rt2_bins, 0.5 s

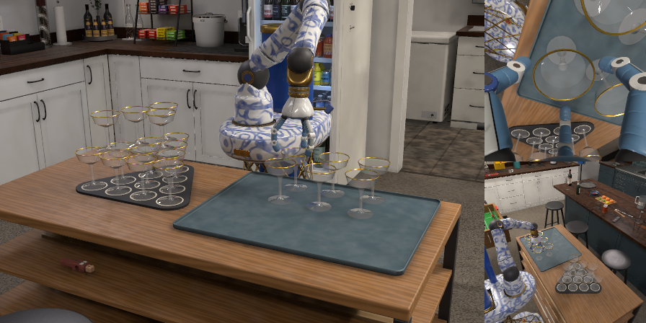R 384 303 130, 8 -1 -100, 100 -1 8, 94, tips 0 -55 147, 48 28 147, -48 28 147. Base. Camera 1932 956 633, -84 -45 -31, -47 88 -2

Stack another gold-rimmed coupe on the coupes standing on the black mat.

0 129 128 117 128 128 128 84 128 128 128 129 129 128 128 128 128 128 128 128
